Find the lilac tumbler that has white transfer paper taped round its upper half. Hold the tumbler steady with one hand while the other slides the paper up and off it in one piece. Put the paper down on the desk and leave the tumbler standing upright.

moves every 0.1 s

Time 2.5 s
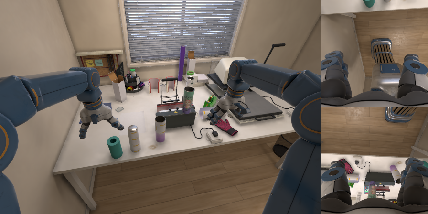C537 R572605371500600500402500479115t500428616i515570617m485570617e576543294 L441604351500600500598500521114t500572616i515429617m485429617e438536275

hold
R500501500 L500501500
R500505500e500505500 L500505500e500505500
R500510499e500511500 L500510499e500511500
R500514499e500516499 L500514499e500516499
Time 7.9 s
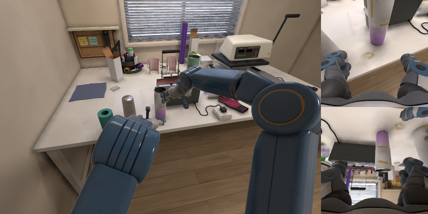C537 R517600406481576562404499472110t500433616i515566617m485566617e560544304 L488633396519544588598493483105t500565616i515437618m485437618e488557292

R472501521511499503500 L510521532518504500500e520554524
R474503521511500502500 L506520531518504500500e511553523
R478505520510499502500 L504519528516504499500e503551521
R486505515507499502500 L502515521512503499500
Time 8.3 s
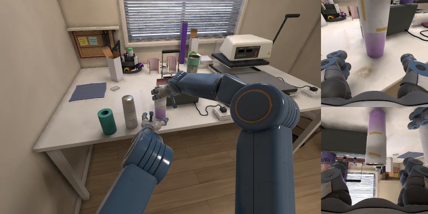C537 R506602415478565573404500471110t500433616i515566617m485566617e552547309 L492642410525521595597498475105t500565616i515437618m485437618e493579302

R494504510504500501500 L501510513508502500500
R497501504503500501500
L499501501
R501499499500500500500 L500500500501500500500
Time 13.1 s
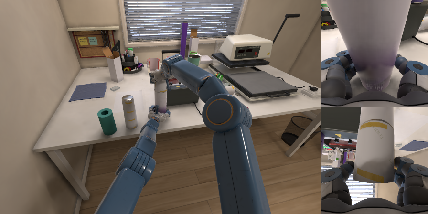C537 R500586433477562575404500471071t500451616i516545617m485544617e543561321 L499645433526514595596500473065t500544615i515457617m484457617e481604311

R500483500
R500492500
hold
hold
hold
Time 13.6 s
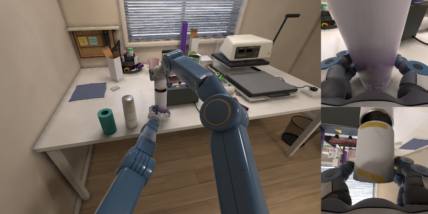C537 R500583433477562575404500471071t500451616i516545617m485544617e541561321 L499645432526514595596500473065t500544615i515457617m484457617e481604311

R509499500 Lt500487498i500511499m500511499
R521498500 Lt500501500i500501500m500501500
R535498501 Li500499500m500499500
R545498502 Lt500501500i500499500m500499500
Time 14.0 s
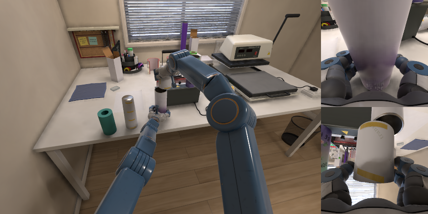C537 R509583433477562575404500471071t500451616i516545617m485544617e547560320 L499645433526514595596500473068t500547615i515456617m484456617e481604311

R550501503 Lt500501500i500498500m500498500
R550504503 L500499498t500502500i500497500m500497500
R545514502 L498498493t500508500i500491500m500491500e509492498
R539525502 L496498485t500514500i500487500m500487500
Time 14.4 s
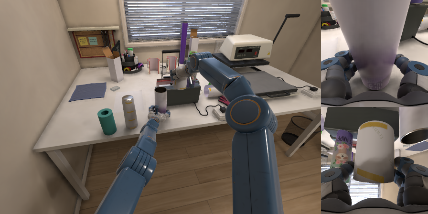C537 R530586435477562575404500471071t500451616i516545617m485544617e559562319 L499645431526514595596500473074t500549616i515452617m484452617e483603310

R528536501 L493496473t500514500i500486500m500486500
R516545500e520512500 L489494463
R507549500 L488493456
R502550500 L488493455e517466483
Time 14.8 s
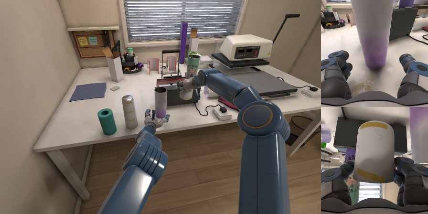C537 R538605436477562575404500470071t500451616i516545617m485544617e567567319 L494643416526514595596500473100t500562616i515439618m484439617e491587305

R500550499 L489493459e514472484
R500549499 L490494465e509477487
R500545500 L493496475e505486492
R499541499 L495498485
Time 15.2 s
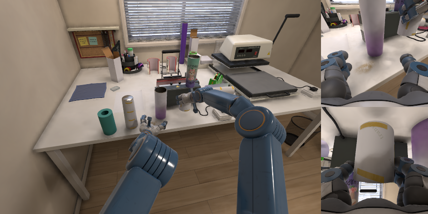C537 R538627436477562575404500471071t500451616i516545617m485544617e569573322 L490640401526514595596500473102t500563616i515439617m484438617e496577299

R500532500 L498499493
R500524500
R500516499
R500509499
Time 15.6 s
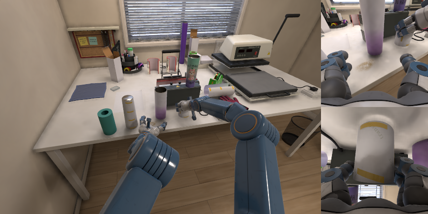C537 R538638436477562575404500471071t500451616i516545617m485544617e568578324 L490640399526514595596500473102t500563616i515439617m484438617e496576298

R499503500
R500501500
hold
hold
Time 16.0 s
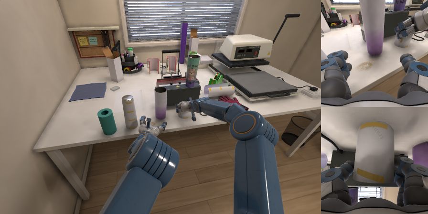C537 R538640436477562575404500471071t500451616i515546617m485545617e568579324 L490640399526514595596500473102t500563616i515439617m484438617e496576298

Rt500505500i499496500m500496500
R500500499t500502500i500498500m500499500
Rt500499500i500501500m500501500
Rt500499500i500501500m500501500
Rt500498500i500502500m500502500
R500499499t500497500i500503500m500503500
R502495494t500494500i500507500m500507500
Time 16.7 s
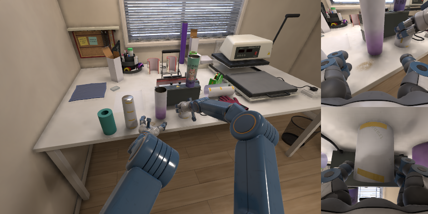C537 R538639435477562575404500471077t500448616i515548617m485547617e568578324 L490640399526514595596500473102t500563616i515439617m484438617e496576298

R504489487t500489500i500511500m500512500
R507480477t500489500i500512500m500513500
R508474469t500493500
R510471466
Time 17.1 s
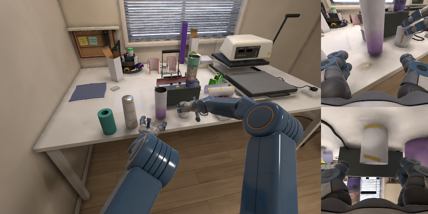C537 R542630424477561575404500471100t500438616i515560617m485560617e571565317 L490640399526514595596500473102t500563616i515439617m484438617e496576299

R511471465
R510472465
R509474468
R507481476
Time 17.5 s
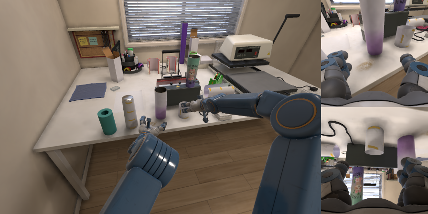C537 R546619410477561576404500471101t500437616i515561617m485561617e575551304 L490640399526514595596500473102t500563616i515439617m484438617e496576299

R504488485
R502494493
hold
hold
